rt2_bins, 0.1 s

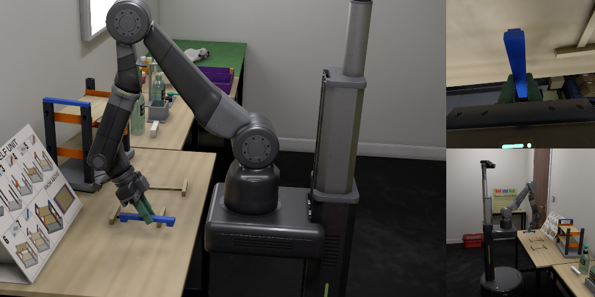R 337 -7 857, -50 2 -86, -4 -100 0, 19. Base. Camera 36 1462 1669, 7 -92 -37, -100 -8 3

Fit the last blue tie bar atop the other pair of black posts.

0 129 127 131 127 128 122 255 128 128 128
